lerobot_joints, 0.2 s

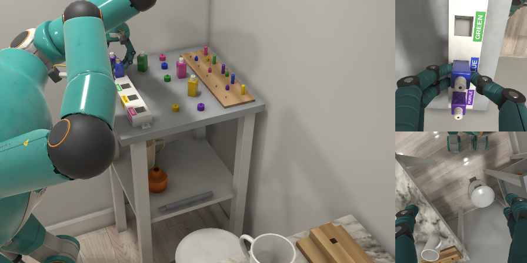R joints 144 57 -62 122 130 -98 14, 299 -55 241, 0 0 -100, 0 100 0, 126, tips 0 -75 146, 12 74 147, -12 74 147. L joints 150 29 106 129 -113 -67 -94, 255 499 75, 0 -1 -100, -91 -42 0, 23, tips 0 20 145, 12 -20 146, -12 -21 146. Torso joints 359. Base. Camera 504 -875 847, 1 80 -60, 100 0 2
{"right_j1.pos": 144.0, "right_j2.pos": 56.8, "right_j3.pos": -62.2, "right_j4.pos": 121.6, "right_j5.pos": 130.2, "right_j6.pos": -98.2, "right_j7.pos": 13.7, "right_grip.pos": 100, "right_thumb_x.pos": 0.0, "right_thumb_y.pos": -74.9, "right_thumb_z.pos": 145.6, "right_index_x.pos": 11.5, "right_index_y.pos": 73.6, "right_index_z.pos": 146.7, "right_middle_x.pos": -11.5, "right_middle_y.pos": 73.6, "right_middle_z.pos": 146.7, "left_j1.pos": 149.7, "left_j2.pos": 29.3, "left_j3.pos": 106.1, "left_j4.pos": 128.9, "left_j5.pos": -113.0, "left_j6.pos": -66.9, "left_j7.pos": -94.2, "left_grip.pos": 19, "left_thumb_x.pos": 0.0, "left_thumb_y.pos": 20.1, "left_thumb_z.pos": 145.0, "left_index_x.pos": 11.5, "left_index_y.pos": -20.3, "left_index_z.pos": 146.4, "left_middle_x.pos": -11.5, "left_middle_y.pos": -20.5, "left_middle_z.pos": 146.4, "t1.pos": 359.2, "forward.pos": 0.0, "left.pos": 0.0, "turn_left.pos": 0.0}

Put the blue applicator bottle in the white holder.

{"right_j1.pos": 144.0, "right_j2.pos": 56.8, "right_j3.pos": -62.2, "right_j4.pos": 121.6, "right_j5.pos": 130.2, "right_j6.pos": -98.2, "right_j7.pos": 13.7, "right_grip.pos": 100, "right_thumb_x.pos": 0.0, "right_thumb_y.pos": -74.9, "right_thumb_z.pos": 145.6, "right_index_x.pos": 11.5, "right_index_y.pos": 73.6, "right_index_z.pos": 146.8, "right_middle_x.pos": -11.5, "right_middle_y.pos": 73.6, "right_middle_z.pos": 146.8, "left_j1.pos": 149.4, "left_j2.pos": 29.5, "left_j3.pos": 106.8, "left_j4.pos": 129.1, "left_j5.pos": -112.2, "left_j6.pos": -66.5, "left_j7.pos": -94.6, "left_grip.pos": 7, "left_thumb_x.pos": 0.0, "left_thumb_y.pos": 10.1, "left_thumb_z.pos": 141.6, "left_index_x.pos": 11.5, "left_index_y.pos": -13.1, "left_index_z.pos": 144.4, "left_middle_x.pos": -11.5, "left_middle_y.pos": -13.1, "left_middle_z.pos": 144.6, "t1.pos": 359.2, "forward.pos": -0.1, "left.pos": 0.0, "turn_left.pos": 0.0}
